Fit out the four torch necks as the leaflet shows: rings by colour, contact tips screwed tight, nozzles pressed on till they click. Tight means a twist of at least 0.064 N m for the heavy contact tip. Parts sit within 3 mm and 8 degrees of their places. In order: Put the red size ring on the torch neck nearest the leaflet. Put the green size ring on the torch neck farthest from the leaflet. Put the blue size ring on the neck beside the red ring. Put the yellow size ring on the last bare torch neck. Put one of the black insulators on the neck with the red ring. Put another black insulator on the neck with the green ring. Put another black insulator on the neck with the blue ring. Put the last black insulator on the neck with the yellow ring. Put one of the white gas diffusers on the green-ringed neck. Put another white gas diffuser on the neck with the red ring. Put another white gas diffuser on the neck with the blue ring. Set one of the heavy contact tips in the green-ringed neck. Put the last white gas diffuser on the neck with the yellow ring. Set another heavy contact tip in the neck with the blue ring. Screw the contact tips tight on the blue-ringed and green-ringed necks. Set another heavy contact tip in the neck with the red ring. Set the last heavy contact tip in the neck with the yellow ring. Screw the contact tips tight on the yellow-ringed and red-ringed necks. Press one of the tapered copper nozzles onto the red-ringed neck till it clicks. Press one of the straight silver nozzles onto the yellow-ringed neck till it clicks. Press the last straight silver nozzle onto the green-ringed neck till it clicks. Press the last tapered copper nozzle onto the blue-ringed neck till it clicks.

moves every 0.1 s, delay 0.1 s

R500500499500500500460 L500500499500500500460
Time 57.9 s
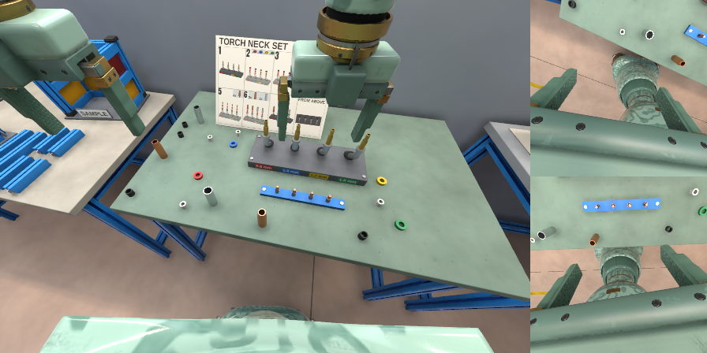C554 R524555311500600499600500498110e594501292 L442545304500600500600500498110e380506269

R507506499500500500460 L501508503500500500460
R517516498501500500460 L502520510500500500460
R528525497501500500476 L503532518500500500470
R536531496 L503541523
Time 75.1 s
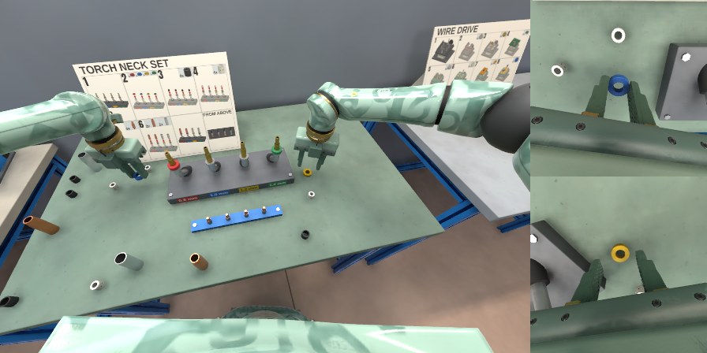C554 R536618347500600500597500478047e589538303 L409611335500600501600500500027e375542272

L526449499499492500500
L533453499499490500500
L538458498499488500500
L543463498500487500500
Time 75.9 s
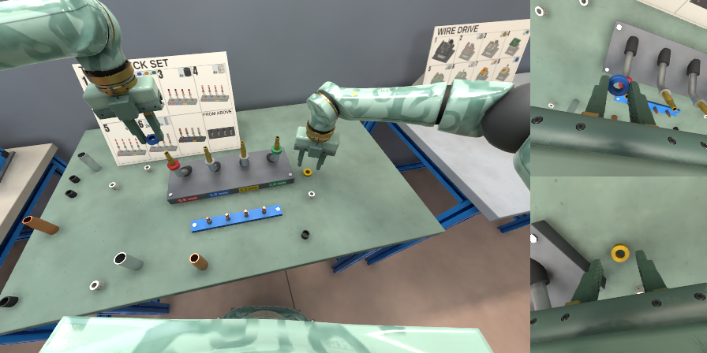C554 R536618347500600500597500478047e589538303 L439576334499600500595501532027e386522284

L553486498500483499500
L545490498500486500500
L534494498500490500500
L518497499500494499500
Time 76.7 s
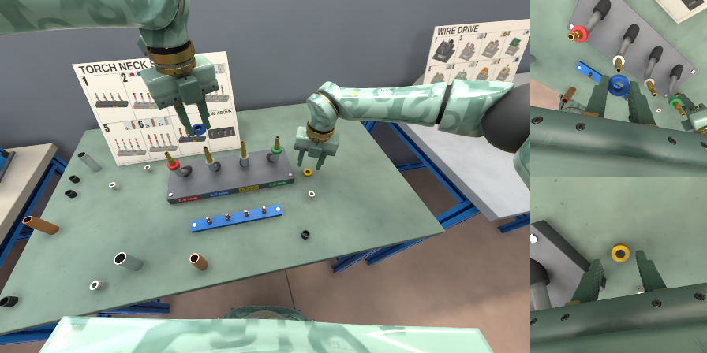C554 R536618347500600500597500478047e589538303 L466569333500600500582500558027e404511295

R501514498 L500521499
R500518498 L499526499
R500517499 L500526499
R500511499 L500525499
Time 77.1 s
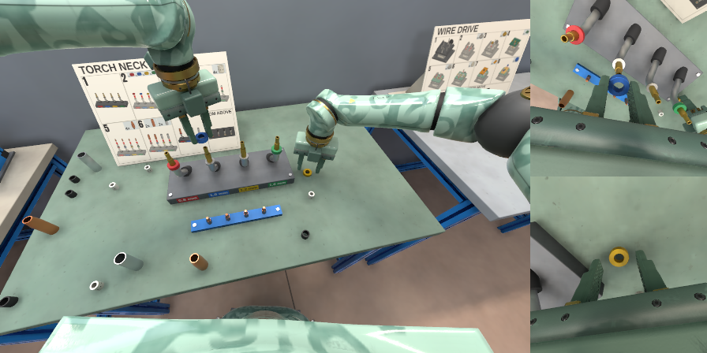C554 R537623346500600500597500478047e589541303 L466576333500600499582500557027e403515296

R500505499500500500494 L500523499
L500522499
R500499499500500500460 L500521499
L500518500
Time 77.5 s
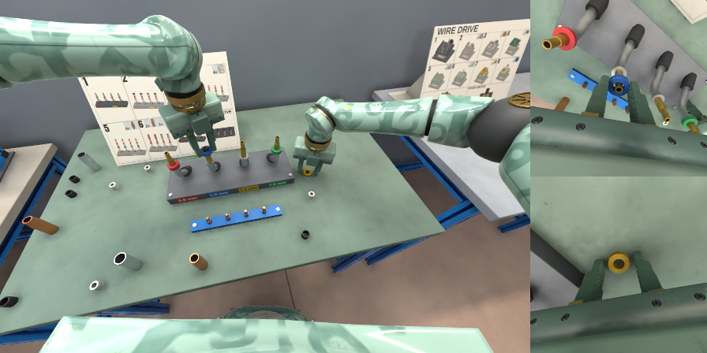C554 R537626346500600500597500478041e588543303 L466585333500600499582500557027e403521298

L500515499
R500498500 L500510499
R500496500 L500505499
R500493500
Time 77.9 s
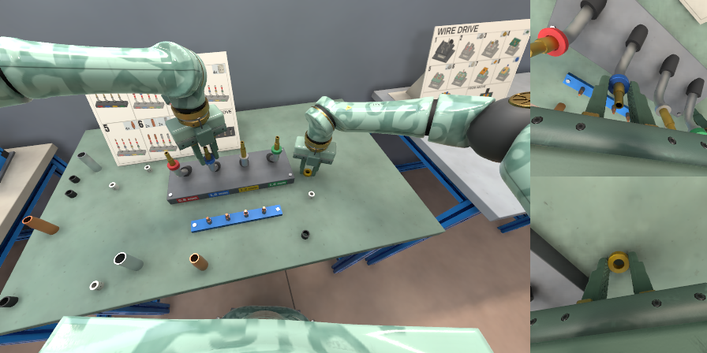C554 R537626346500600500597500478028e588543303 L466593333500600499582500558027e403525298

R500489499 L500500499501500500520
R500480499 L500498500
R499470499 L500494500
R497458499 L500488499
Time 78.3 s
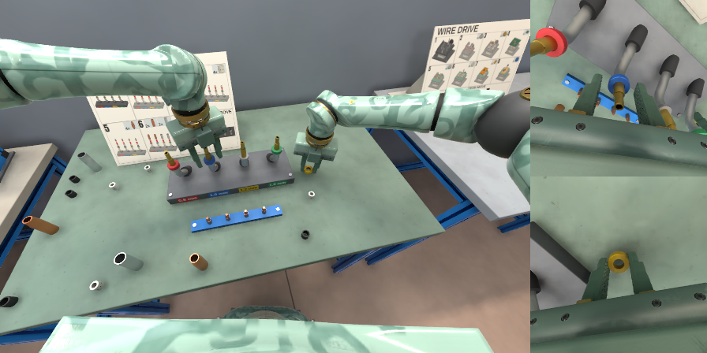C554 R537621346500600500597500477028e589540303 L466594333500600500582500558047e403525298

R495450498 L499481499
R490446497e499472498 L497469498
R485446496e494473499 L494461495
R479449495 L481465485
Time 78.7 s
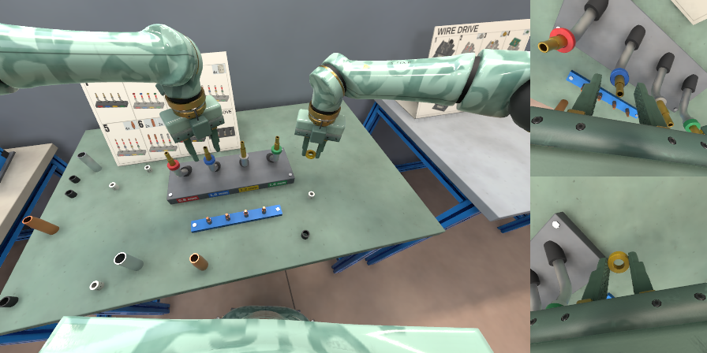C554 R534601346499600500597501477028e590529302 L465586332500600501582500558047e402521297

R473452494 L467477475499500500500
R465458493 L459491469
R458465492 L456501467
R453475491 L456508466
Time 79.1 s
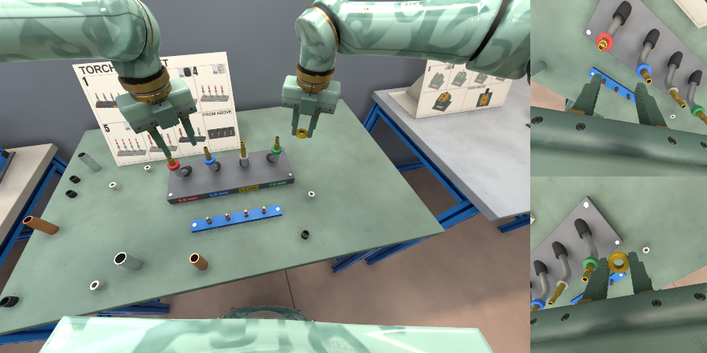C554 R525583344500600500597500477028e582518303 L456575325500600501582499557047e390516287

R449482491 L456511466
R447490491 L456512467
R447494490 L456513467499500500492
R457495491 L457515466
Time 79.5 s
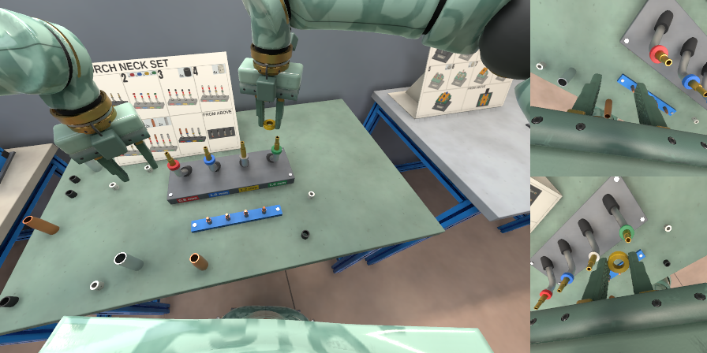C554 R502573340500600500597500477028e564513304 L435579310500600501582499558047e374522268

R470493494 L457516467
R485495497 L458516467
L458516467
L457517468
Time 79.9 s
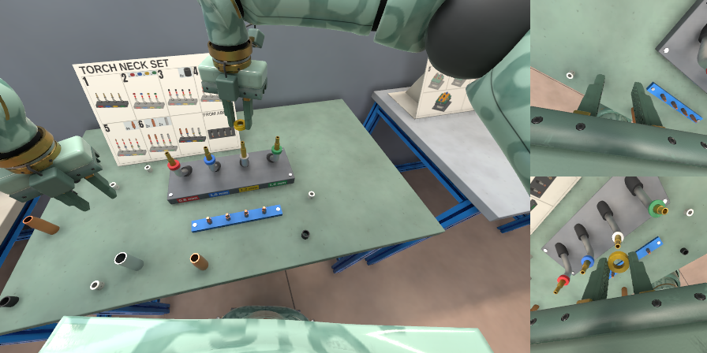C554 R488570338500600500597500477028e552513304 L416586296501600501582499558039e365534244

L457517468
L457517467
L457518467e514526443
L457519468e518526447
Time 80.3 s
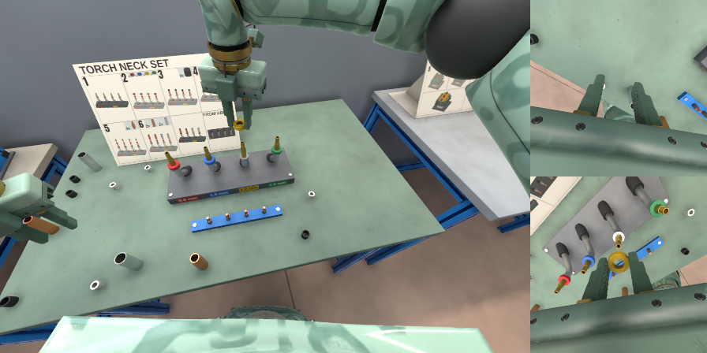C554 R488570338500600500597500477028e552513304 L398593282501600500582499558039e366545217

L457519469e521525453
L457520468e523523459
R500499500 L458521468e525525464
L459523469500501501500e525525473
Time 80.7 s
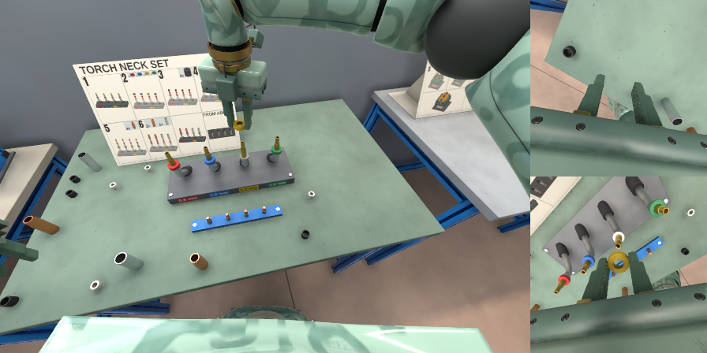C554 R488570338500600500597500477028e552513304 L380601269501600500582499558039e374556197

L462526472e523524480
L473528479e516515487
L485526488e507503493
L493516494
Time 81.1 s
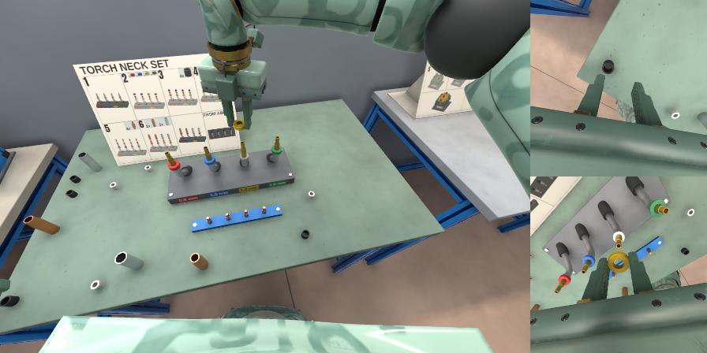C554 R488570338500600500597500477028e552513304 L365612258501600501582499557039e384566188

hold
hold
hold
R500510500 L498509499e499498501
